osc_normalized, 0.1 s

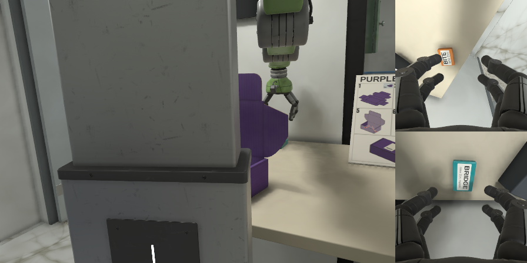R 675 -214 121, 13 -2 -99, 27 96 1, 75, tips 18 -46 147, 18 46 147, -18 46 147, -18 -46 147. L 588 190 126, 11 -3 -99, -13 99 -4, 63, tips 18 40 147, 18 -39 147, -18 -39 146, -18 39 147. Base. Camera -562 -164 352, 95 21 -22, 20 -98 -6

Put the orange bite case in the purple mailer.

[0.004, 0.021, -0.047, -0.003, -0.001, -0.029, -0.20, 0.000, 0.000, 0.000, 0.000, 0.000, 0.000, 0.000, 0.000, 0.000, 0.000, 0.000, 0.000, 0.076, -0.078, -0.055, 0.019, -0.007, 0.069, -0.01, 0.000, 0.000, 0.000, 0.000, 0.000, 0.000, 0.000, 0.000, 0.000, 0.000, 0.000, 0.000, 0.000, 0.000, 0.000]
